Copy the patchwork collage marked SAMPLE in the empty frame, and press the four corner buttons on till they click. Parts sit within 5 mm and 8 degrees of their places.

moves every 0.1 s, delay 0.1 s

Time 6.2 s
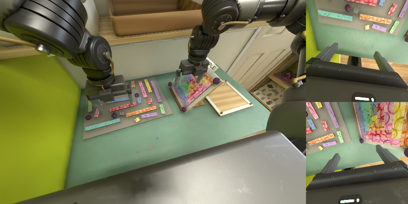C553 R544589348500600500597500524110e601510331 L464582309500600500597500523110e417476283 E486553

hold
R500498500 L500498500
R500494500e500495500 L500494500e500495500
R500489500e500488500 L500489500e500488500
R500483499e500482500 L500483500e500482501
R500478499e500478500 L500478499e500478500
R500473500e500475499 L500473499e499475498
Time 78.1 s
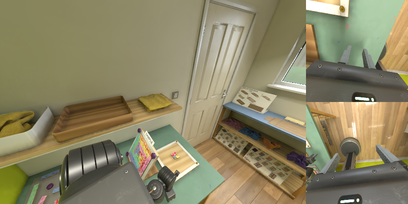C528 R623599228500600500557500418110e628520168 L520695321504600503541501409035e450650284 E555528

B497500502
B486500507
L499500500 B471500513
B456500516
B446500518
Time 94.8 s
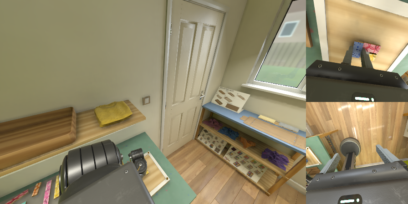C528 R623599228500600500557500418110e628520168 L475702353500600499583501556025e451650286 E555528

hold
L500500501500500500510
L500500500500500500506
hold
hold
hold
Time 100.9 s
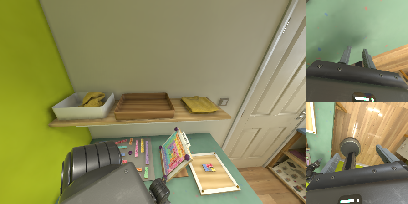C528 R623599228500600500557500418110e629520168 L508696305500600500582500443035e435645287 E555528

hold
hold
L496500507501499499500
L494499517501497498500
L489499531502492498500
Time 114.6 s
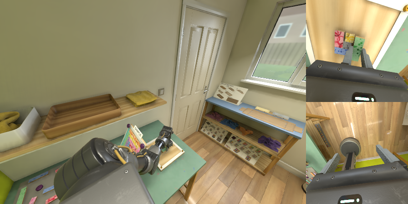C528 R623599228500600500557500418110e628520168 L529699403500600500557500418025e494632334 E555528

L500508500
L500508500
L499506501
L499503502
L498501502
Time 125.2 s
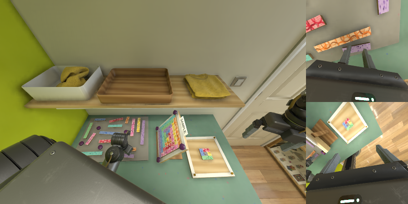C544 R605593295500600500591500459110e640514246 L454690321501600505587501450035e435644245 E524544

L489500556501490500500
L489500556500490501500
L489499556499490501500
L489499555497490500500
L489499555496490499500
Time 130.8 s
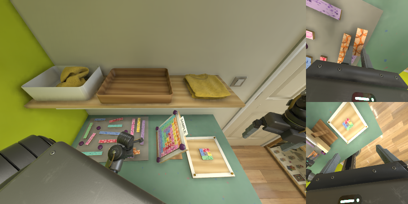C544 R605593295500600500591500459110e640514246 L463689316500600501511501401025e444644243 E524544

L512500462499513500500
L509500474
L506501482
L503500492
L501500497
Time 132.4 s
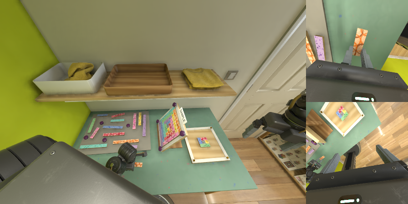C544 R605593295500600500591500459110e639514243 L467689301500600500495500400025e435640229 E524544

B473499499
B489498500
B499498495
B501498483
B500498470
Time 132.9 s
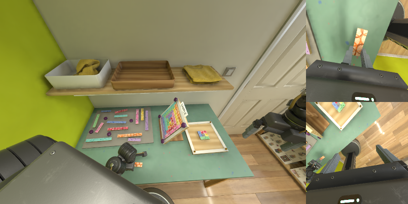C544 R605592295500600500591500459110e641514247 L468689302500600500495500400025e437640232 E524544

R501499496 B500498460
B500498452
L501499498 B500498443
L501500501500501500500 B500498436
R500500501 B501498429
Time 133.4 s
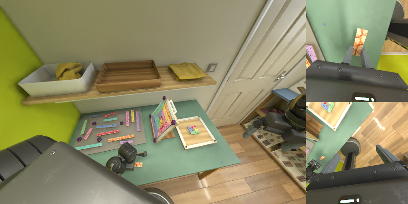C544 R605593295500600500591500459110e640514246 L468689301500600500495500400025e437640231 E524544

B501499425
B500499419
B499499417
R500500498 B500498416
L500500500 B500498414
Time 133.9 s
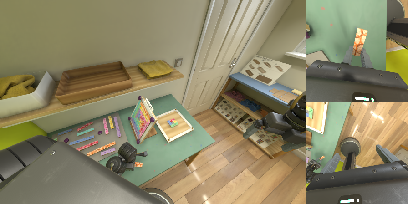C544 R605593294500600500591500459110e640514245 L468689301500600500494500400025e437640231 E524544

B500498415
B499498417
B499498421
B499498424
B500498431
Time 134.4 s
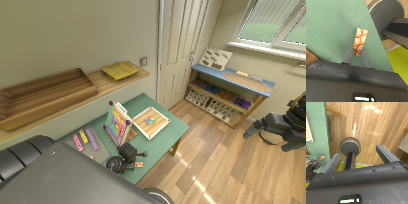C544 R605593294500600500591500459110e641514245 L468690301500600500494500400025e437640231 E524544

B500498438
R499500502 L499500500 B499498446
B499498455
B499498463
R499499500 B499498473
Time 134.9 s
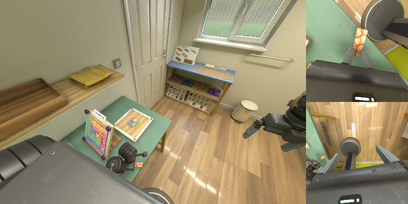C544 R605593294500600500591500459110e640514245 L468689301500600500494500400025e437640231 E524544

L499500500 B499498484
R498500502 L499500500500499500500
hold
L499501501
hold
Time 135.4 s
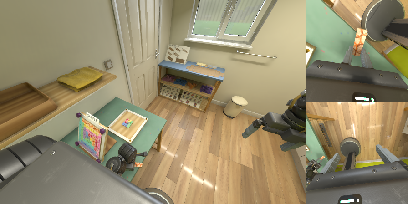C544 R605593295500600500591500459110e640514246 L467689301500600500495500400025e437640231 E524544

hold
hold
hold
hold
L499500507 B500500500
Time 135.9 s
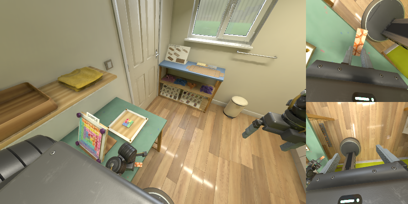C544 R605593295500600500591500459110e640514246 L467690301500600500495500400025e437640231 E524544

L499500516500501500500
L499500531500503500500
L499500544500505500500
L498500554500507500500
L497499558500507500500
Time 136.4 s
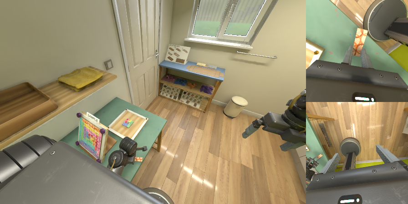C544 R605593295500600500591500459110e640514246 L467690312500600500491500400025e443643240 E524544

L496499561501508501500
L495499560501508501500
L494499559501508500500
L495499559500508499500
L494499559500508500500
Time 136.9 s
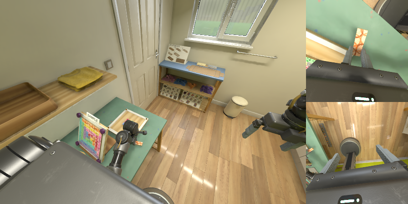C544 R605593295500600500591500459110e640514246 L465690341500600500478500402025e450645267 E524544

L493499560501508501500
L489500558501508500500
L485499557501508500500
L480499555501508500500
L476499553501508500500
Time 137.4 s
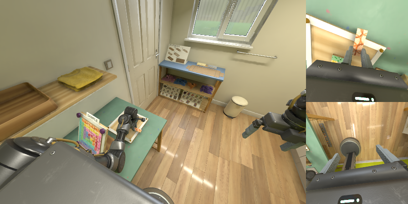C544 R605593295500600500591500459110e640514246 L462690368500600499466499406025e450639295 E524544

L472499551501508500500
L470499547501508500500
L472501539500505500500
L477503531500503500500
L484505521
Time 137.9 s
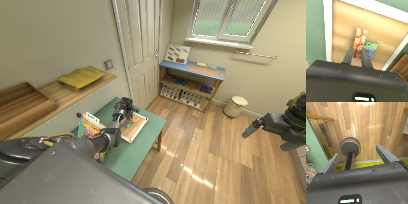C544 R605593295500600500591500459110e640514246 L448690395500600499453499412025e441626319 E524544

L491505512501501500500
L497504505
hold
L499500500
hold
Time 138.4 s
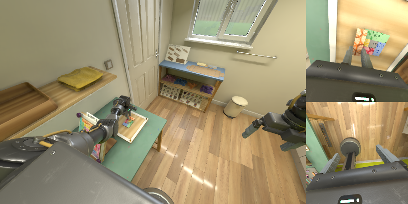C544 R605593295500600500591500459110e640514246 L443692401500600500451500413025e438619327 E524544

hold
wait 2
L503500502
L505500505
L504501505
L501504502
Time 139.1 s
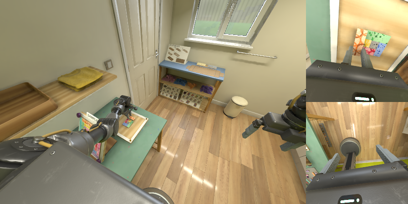C544 R605593295500600500591500459110e640514246 L444692402500600500452500413025e439618328 E524544

L500507500
L500508499
L500507500
L500506499
L500504500
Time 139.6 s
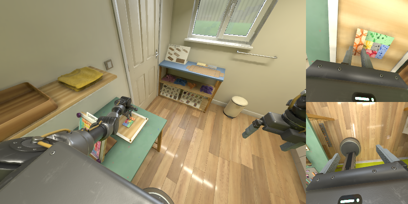C544 R605593295500600500591500459110e640514246 L445695402500600500451500413025e439617329 E524544

L500502499
L499500499
L499500498
hold
L500500499500500500510
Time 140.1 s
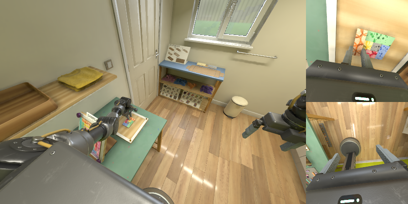C544 R605593295500600500591500459110e640514246 L444696402500600500451500413025e439617329 E524544

L500500500500500500506
hold
hold
hold
hold
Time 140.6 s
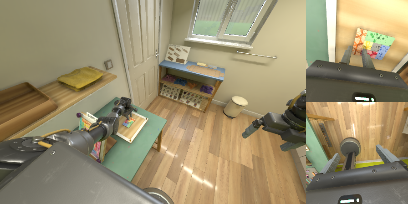C544 R605593295500600500591500459110e640514246 L444696402500600500451500413031e439617329 E524544

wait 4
E508497
E532487
E566472
E597458
E615450
E612451
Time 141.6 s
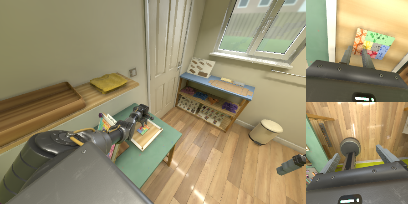C537 R618595263500600500577500437110e639517207 L491699409500600500430500428031e467619340 E539537

E590461
E555476
hold
hold
hold
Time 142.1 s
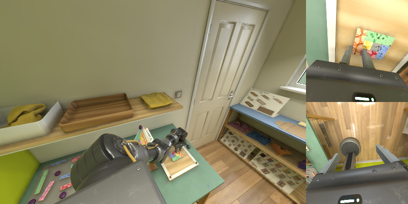C528 R622599216500600500549500413110e622520156 L557702398500600500409500459031e509623343 E561528

hold
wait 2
L500493498
L500487494
L499483481500499500500
L496485467500498500504
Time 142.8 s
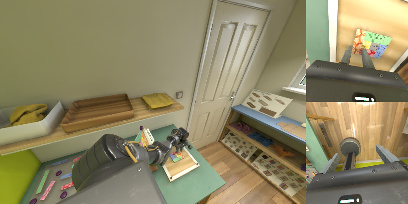C528 R622599215500600500549500413110e622520155 L558699396500600500409500459031e509625341 E561528

L493490453500496500500
L491495446500494500500
L490499443499493500500
L488501444499493500500
L485502445499494501500
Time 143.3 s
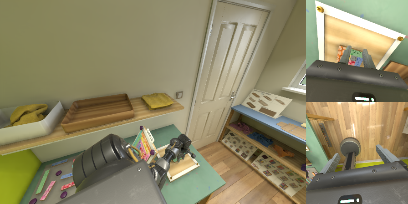C528 R622599216500600500549500413110e622520156 L555695373501600500413501451035e502640320 E561528

L483501445500494501500
L481501445500494500500
L479501445499493500500e470513456
L477501446499493500500e468510458
L475501448499494501500
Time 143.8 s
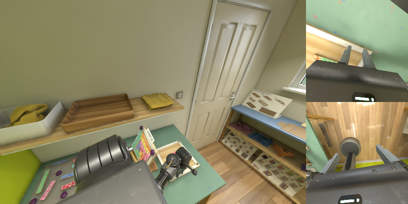C528 R622599215500600500549500413110e622520155 L545695346500600500419501442035e491649296 E561528

L473501451500494501500
L473501454499494500500
L475500461
L480500469499498500500
L485500478
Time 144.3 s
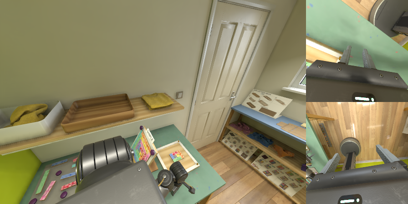C528 R622599215500600500549500413110e622520156 L533695324501600500424501435035e474651278 E561528

L491501486
L495501493
hold
L500500500500500500500
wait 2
B498500503
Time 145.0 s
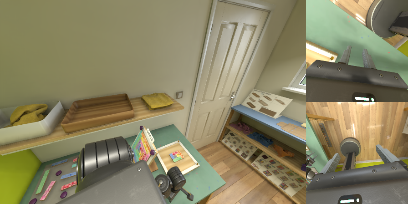C528 R622599215500600500549500413110e622520155 L529695318500600500424500434035e468650273 E561528

B494500511
B486500524
R498499501 B479499538
L497499500 B472499550
L496499500 B466498560
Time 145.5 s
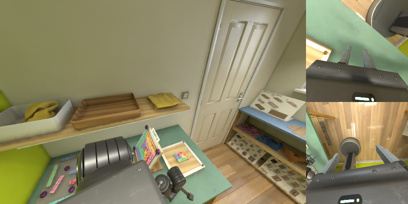C528 R622599216500600500549500413110e620520155 L529696318500600500424500434035e467650273 E561528

B461498566
R499499500 B458497574
B455497579
L499500500500499500500 B454497581
R499500500 B454497580
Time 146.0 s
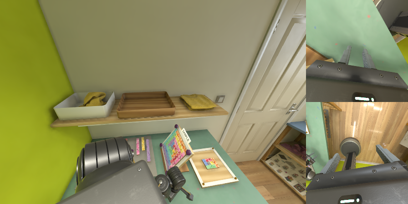C528 R622599216500600500549500413110e621520156 L529695318500600500424500435035e468650273 E561528

B456497578
B459497573
L501499499 B464498564
B469498555
R502501498 L502500499 B475499544
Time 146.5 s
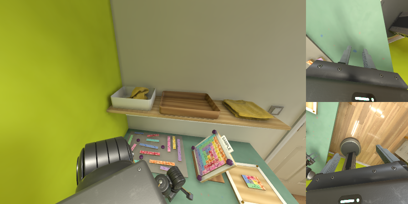C528 R623598216500600500549500413110e622520158 L529695318500600500425500434035e466650271 E561528

B482499532
L502500500 B489499518
hold
R503501499 L503500500500501500500
hold
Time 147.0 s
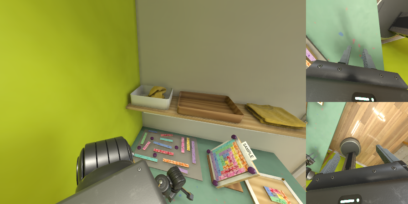C528 R622598216500600500549500413110e622520156 L530695318500600500425500434035e469650273 E561528

hold
hold
hold
L496500507500499500500
L494500515500497500500
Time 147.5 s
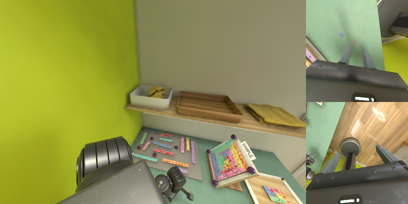C528 R623599215500600500549500413110e622520155 L530695318500600500424500435035e468650273 E561528

L488500528500489500500
L483500538500481500500
L478500546500474500500
L477500550500471500500
L477500550500471500500
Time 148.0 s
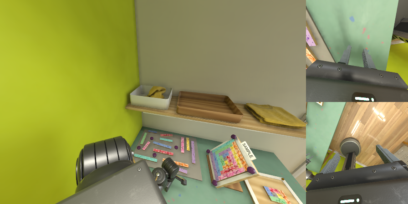C528 R622599215500600500549500413110e621520155 L523695333501600499441500419035e472651276 E561528

R500500499 L478500550500471501500
L479500549500471501500
L478500551501470501500
L477500550501470500500
L476500550501470500500
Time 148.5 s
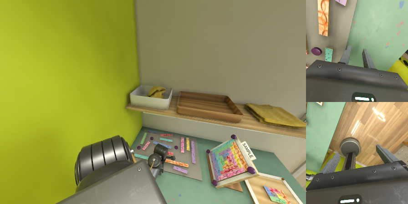C528 R622599215500600500549500413110e621520155 L512696357501600499488499401035e477651290 E561528

L477500549500470500500
L478499550500470501500
L479499550501471500500
L478499549501471500500
L477500549501470500500
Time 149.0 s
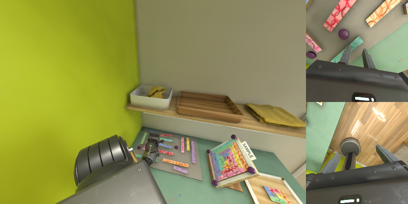C528 R622599215500600500549500413110e622520155 L501696382501600500539499408035e479648309 E561528

L477500549500470501500
L478500550500471501500
L478500549500473500500
L481502542500480500500
R500500500 L484504535500487500500
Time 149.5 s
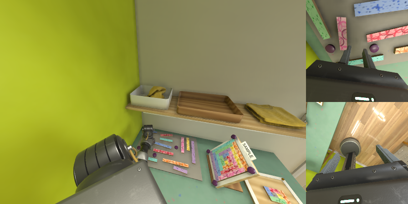C528 R622599215500600500549500413110e622520155 L490696407500600499579499438035e480640331 E561528

L490506523
L494507513
L498505505
hold
hold
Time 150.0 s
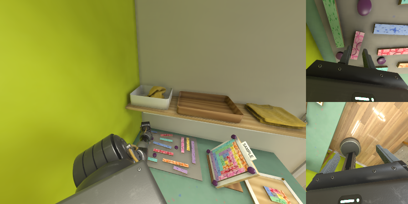C528 R622599215500600500549500413110e622520155 L485699418501600499585499448035e481633342 E561528

L500500500
hold
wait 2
L499503498
L498507497
L498512496
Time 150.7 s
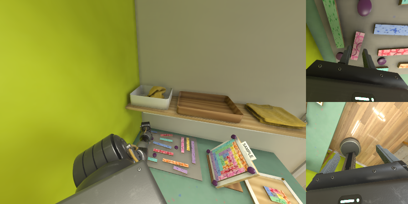C528 R622599215500600500549500413110e622520155 L485700418500600500585499447035e480633342 E561528

L499513498
L500512499
L500509500
L500505500
hold
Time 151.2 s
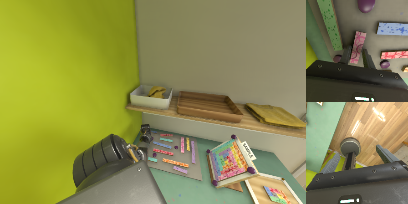C528 R622599215500600500549500413110e622520155 L485705417500600499585499447035e481633342 E561528

hold
L500500500501500500486
L500500500
hold
hold
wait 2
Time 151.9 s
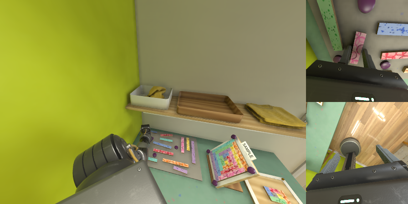C528 R622599215500600500549500413110e622520155 L485705417501600500585500447035e481633341 E561528

hold
hold
L500500500500500500493
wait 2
L500493499
L501486497
L504478488500498500500
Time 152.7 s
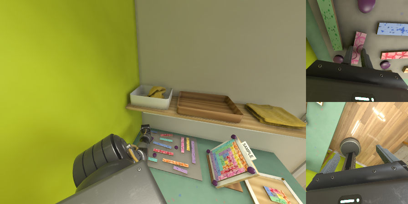C528 R622599215500600500549500413110e622520155 L485705417500600500585500447025e481634341 E561528

L508476476499496500500
L514481461499493500500
L518490450500491500500
L520497444502489500500
L520499443503488500500
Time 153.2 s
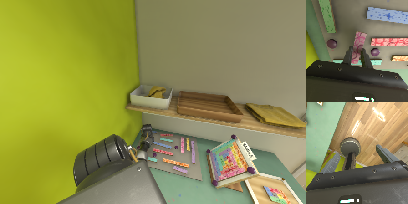C528 R622599215500600500549500413110e622520155 L490695404500600501589500455025e479642327 E561528

L520500444504487500500
L520501444504487499500
R500500501 L519501444504488498500
L520501444503488497500
L521501443501488497500e471502471
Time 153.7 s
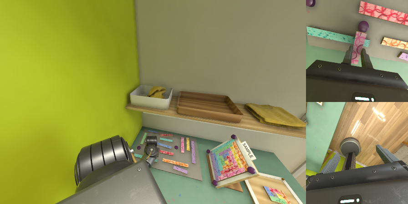C528 R623599215500600500549500413110e622520155 L499695376500600508597502474025e469650303 E561528

R500500499 L521501444500488497500e471499479
L520501444498488497500e473497484
L520500444497488497500e476496487
L521500443497488498500e477496492
L521500443497488498500e479496498
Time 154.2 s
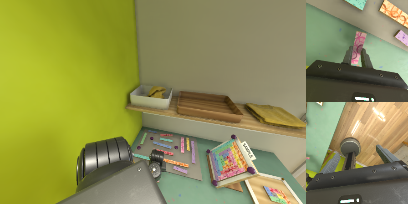C528 R623599215500600500549500413110e622520155 L509695348503600509600498495025e455649292 E561528

L519500444495489499500
L518500446494489500500
L516500453494492502500
L513501462496495503500
L509500474
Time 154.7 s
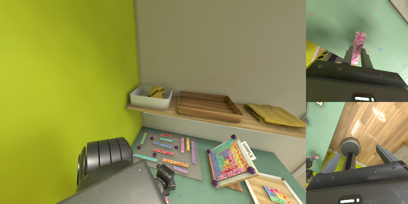C528 R623599215500600500549500413110e622520155 L518695321502600502599498513025e447647295 E561528

L506500483
L503500492499500499500
L501500497
hold
L500500500
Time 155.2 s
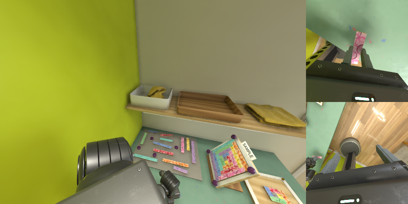C528 R623599215500600500549500413110e622520155 L521695313501600500599499515025e448648296 E561528

hold
R500500501 B502500496
B509500487
B518500474
R503501499 L502500500500500501500 B528499464
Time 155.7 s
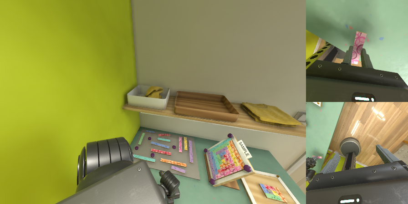C528 R623598215500600500549500413110e623520157 L522695313501600500599499515025e447648295 E561528

R505502499 B536499457
B543499447
B548499440
L501500500 B551498432
R500500498 B551498429
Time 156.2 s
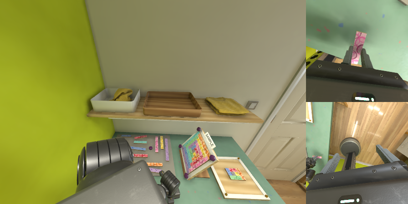C528 R623599215500600500549500413110e621520156 L521695313500600500599500515025e444647294 E561528

B551498427
B548499432
B544499437
B537499445
R498499500 B528500457
